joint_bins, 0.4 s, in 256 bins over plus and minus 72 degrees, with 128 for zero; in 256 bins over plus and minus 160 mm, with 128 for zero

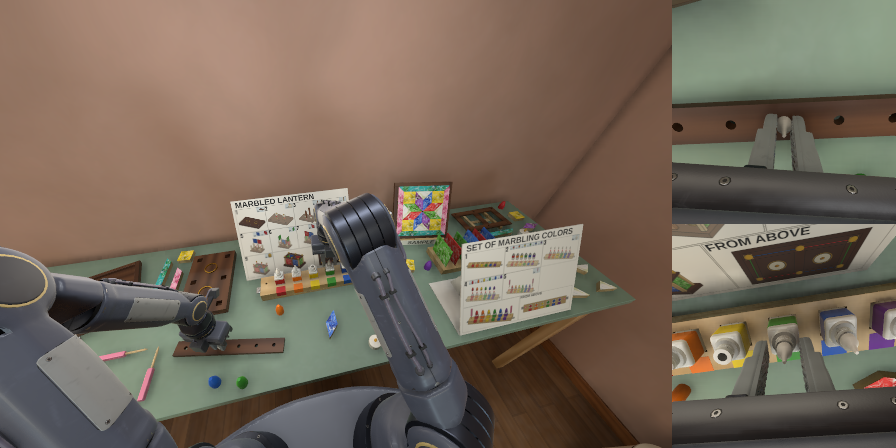R joints -38 57 -41 80 17 56 5, 545 -99 99, 0 0 -100, -7 -100 0, 29. L joints 6 32 -7 123 -37 27 4, 368 266 26, 0 0 -100, -31 -95 0, 13. Torso joints 574. Base. Camera 55 -16 734, 72 -16 -67, -21 -98 0

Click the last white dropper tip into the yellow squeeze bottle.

127 127 128 128 128 129 128 66 127 126 129 128 129 130 128 0 128 128 128 128
